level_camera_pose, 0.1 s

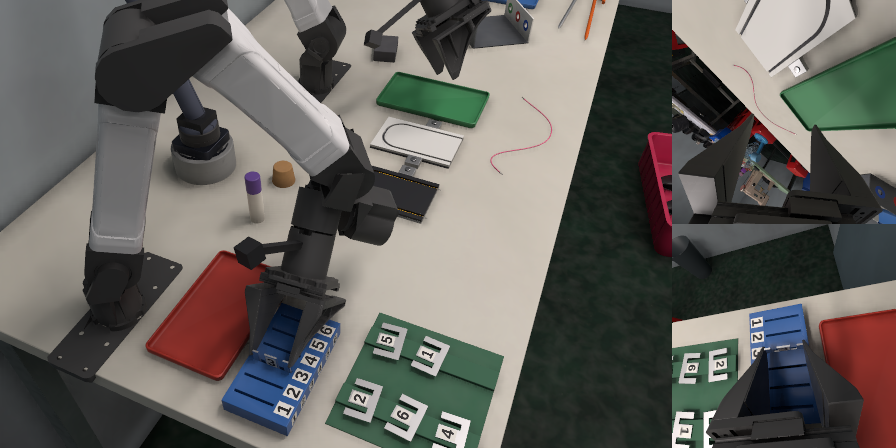R -73 598 397, -23 72 -66, -93 4 36, 47. L 187 543 928, 51 81 -27, -18 41 89, 75. Camera 639, 0 70 71, 100 0 0
R482649349477572434407504536047 L547636482551581473482541589075

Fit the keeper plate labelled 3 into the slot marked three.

R482650349474572435407499536037
